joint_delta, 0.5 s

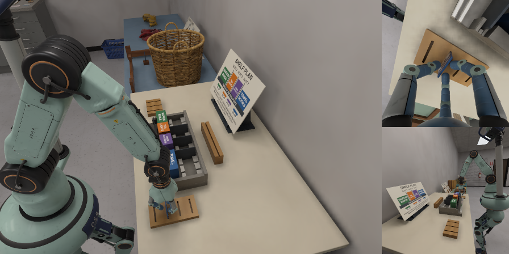R joints 2 21 130 1 21 -12, 348 -10 54, 0 0 -100, 98 17 0, 22, tips 0 -19 146, 17 10 146, -16 10 146. Torso joints 278. Base. Camera 439 -450 821, 2 75 -66, 100 -5 -3

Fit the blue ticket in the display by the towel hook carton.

R500522500501478499484t500510500i494497500m505497500
